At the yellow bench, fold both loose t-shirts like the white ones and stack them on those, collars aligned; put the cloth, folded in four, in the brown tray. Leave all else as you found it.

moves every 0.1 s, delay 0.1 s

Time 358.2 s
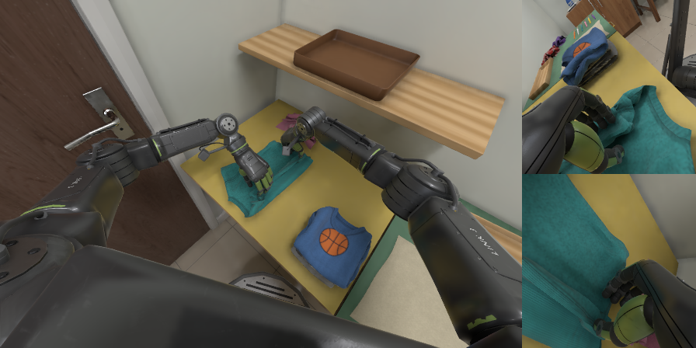C556 R534645371537593503435524572030t515524625i521569625m504569625r487570621l473572609e573581290 L496643332510599490429514569032t515477624i521430625m504430625r487429622l472427609e418587311 E514555

R498493500 L498490502e498493503
R497491501e496493504 L498488502
R497491500 L497489502
R497490498503500499500 L498488501
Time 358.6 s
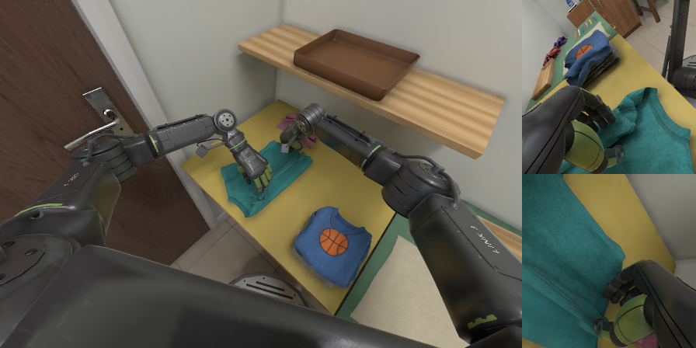C556 R533643372537593503435524572030t515524625i521569625m504569625r487570621l473572609e572580291 L495640333510599490429514569032t515477624i521430625m504430625r487429622l472427609e417585312 E514555

R498490495505500498500 L500487500
R499489494506499497500 L500486500
R499490494506499497500 L500487500
R499494496504500498500 L500492499
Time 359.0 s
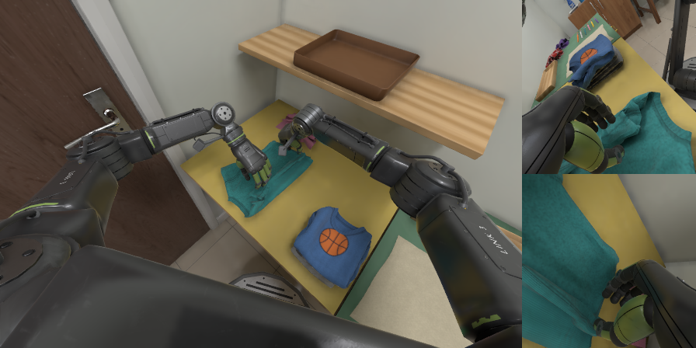C556 R532639371540591510435521573030t515524625i521569625m504569625r487570621l473572609e575579291 L494634334510599491429514569032t515477624i521430625m504430625r487429622l472427609e416583313 E514555

L500497499
hold
R501499499
R502498499 L502499499
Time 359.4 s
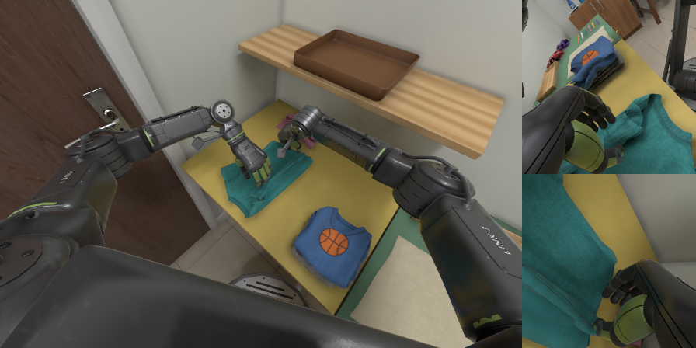C556 R532638370541590512435520573030t515524625i521569625m504569625r487570621l473572609e577579290 L494633334510599490429514569032t515477624i521430625m504430625r487429622l472427609e416582313 E514555

R506498498 L505499498 B500500503
R510499496500502500500 L508499498500502500500 B501501508
R513499495 L510499498 B501502511
R511499496500502500500 L509499499500502500500 B500502511
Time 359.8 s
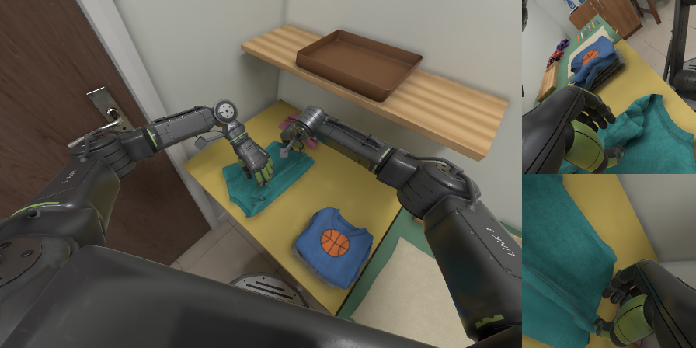C556 R535638370541590511436520575030t515524625i521569625m504569625r487570621l473572609e579579289 L496633334510599490430514570032t515477624i521430625m504430625r487429622l472427609e418583314 E514555

R507499497 L505499499 B500501507
R503498497 L503498498
R503499498 L503499498 B500500501
R505499498 L504499498500501500500 B500500502
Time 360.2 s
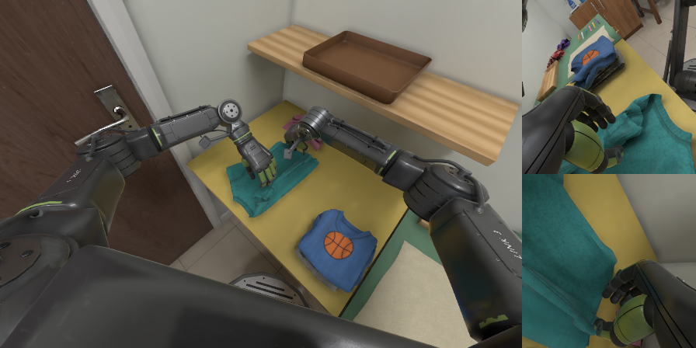C556 R537638369542590511437520575030t515524625i521569625m504569625r487570621l473572609e581579289 L499633334510599490431514571032t515477624i521430625m504430625r487429622l472427609e420583314 E514555

R506499497500501500500 L504499498 B500501504
R507499497500502500500 L506499499500501500500 B501501506
R509499496500502500500 L507499499500502500500 B501501508
R510499496 L508499498500502500500 B500502509
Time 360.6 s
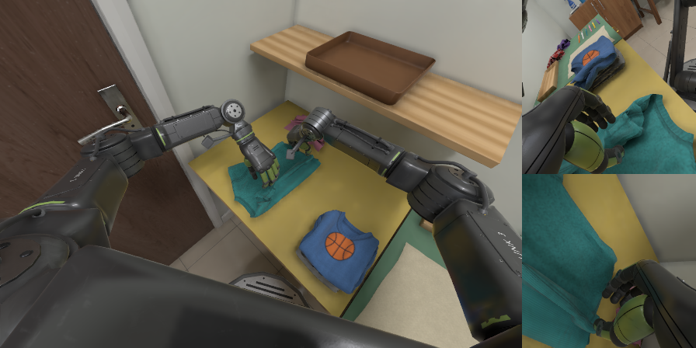C556 R540638368542590510439520577030t515524625i521569625m504569625r487570621l473572609e583579288 L501633334510599490432514572032t515477624i521430625m504430625r487429622l472427609e422583315 E514555

R512499495500502500500 L510499498501502500500 B500502510
R513498494500503500500 L510498497501502500500 B501502511
R514499494500503500500e511497496 L512498497500502500500 B501502512
R516500494500503500500 L513499498500503500500 B501502513
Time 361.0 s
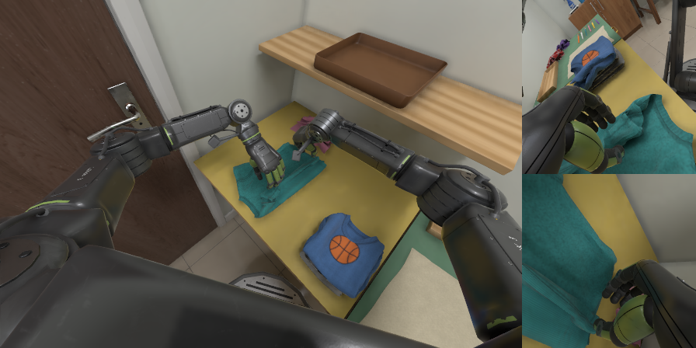C556 R545638366542590508441520579030t515524625i521569625m504569625r487570621l473572609e587579286 L505633333509599490434514574032t515477624i521430625m504430625r487429622l472427609e426584316 E514555

R516499493500503500500 L513499497500503500500 B501502514
R518498492500503500500 L513499497500503500500 B500502515
R518498492500503500500 L515499496500503500500 B500502516
R518499491500503500500 L515499496500503500500e516497504 B501503517
